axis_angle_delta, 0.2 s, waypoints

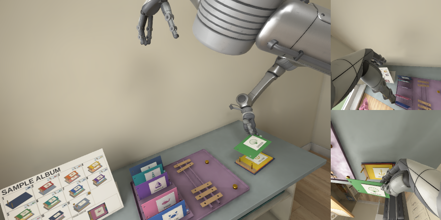R 416 -273 125, -34 93 -14, -6 -18 -98, 0, tips 17 43 134, 26 56 135, 7 57 135, -11 52 132. L 691 73 706, 0 0 -100, -100 0 0, 104, tips 9 10 133, 25 -112 135, 6 -113 135, -11 -113 131. Base. Camera 379 609 690, 51 -77 -38, -86 -48 -18

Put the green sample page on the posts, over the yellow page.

right position: -0.5 -0.6 -1.2; rotation: 0.39 0.92 0.03 1.0; thumb: 0.1 1.7 -0.7; index: -0.3 -1.1 -0.4; middle: -0.1 -0.7 -0.3
left position: 0.0 0.0 0.0; rotation: -0.77 -0.64 -0.04 0.1
base: 0.0 0.0 0.0
